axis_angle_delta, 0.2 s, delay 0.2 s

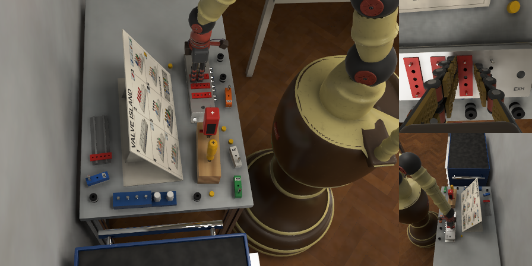R 453 -244 56, 0 0 -100, 0 -100 0, 27. Base. Camera 616 617 1280, -11 -45 -89, -99 10 7

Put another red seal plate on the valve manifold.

position: 0.0 0.1 1.3; rotation: -0.66 -0.74 -0.11 0.2; gripper: 2.7
